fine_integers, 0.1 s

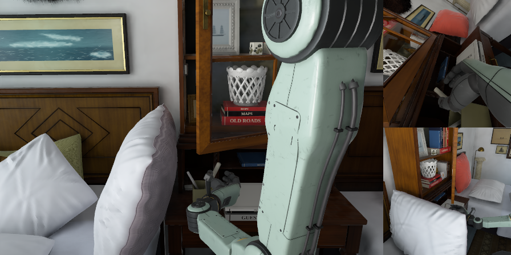R 551 -362 173, 84 -53 11, -49 -83 -26, 43, tips 19 25 149, 27 87 150, 5 87 150, -16 89 145. Camera -100 399 626, 69 -67 -27, -70 -72 -1
55087,-36188,17285,17889,-7899,21683,4279,1940,2539,14873,2742,8723,14968,514,8733,14955,-1605,8879,14550

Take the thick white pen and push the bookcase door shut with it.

55829,-37055,16877,17840,-8076,21739,4430,1951,2435,14894,2755,8789,14978,497,8722,14918,-1608,8862,14548
